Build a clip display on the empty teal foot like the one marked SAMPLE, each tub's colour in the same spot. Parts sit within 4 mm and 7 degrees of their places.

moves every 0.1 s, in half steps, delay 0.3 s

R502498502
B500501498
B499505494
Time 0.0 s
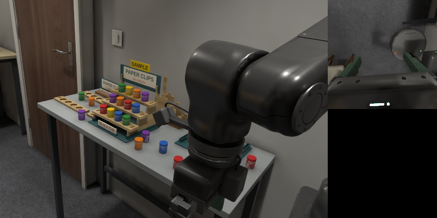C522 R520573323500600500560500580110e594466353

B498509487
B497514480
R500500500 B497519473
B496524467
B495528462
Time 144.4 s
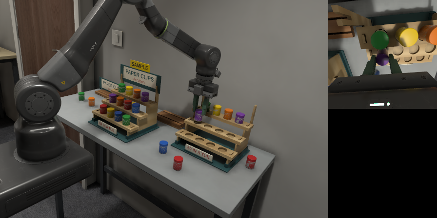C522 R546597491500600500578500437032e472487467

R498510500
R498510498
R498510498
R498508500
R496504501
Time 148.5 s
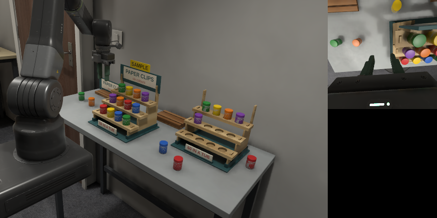C522 R434588550501600499578499437040e415471478

R448574556
R462578542
R477572524
R489550510
R498522502
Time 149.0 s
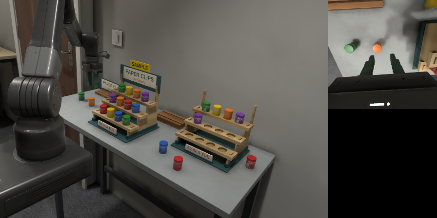C522 R418606567501600499578499437040e407483497

hold
hold
hold
hold
hold
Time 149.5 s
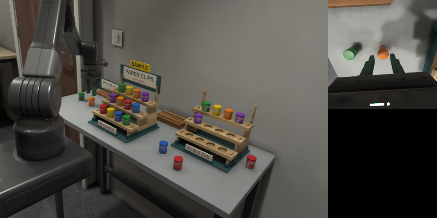C522 R416615569500600500578500437040e405490505

R503498495
hold
R501498496
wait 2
R499516496500502500504
R499532496
R500538498
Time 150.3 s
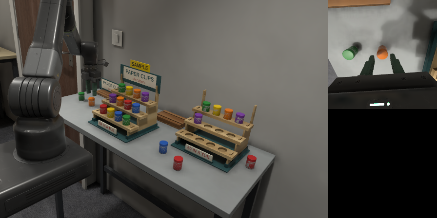C522 R416615569500600500578500437040e405490505

R500532498
R499518496
hold
hold
hold
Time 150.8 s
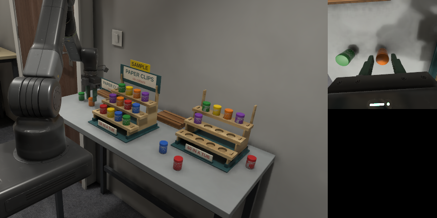C522 R416623569500600500577500436044e405494509

hold
hold
R502498498502500500485
hold
hold
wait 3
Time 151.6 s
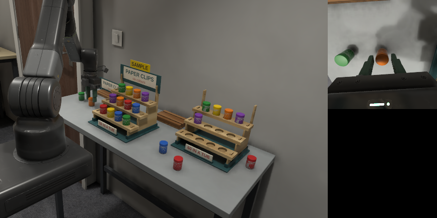C522 R416623569500600500577500436044e405494509

R501480496
R503448493500500500497
R509420480500500500497
R521408463500500500497
R532410447500500500497
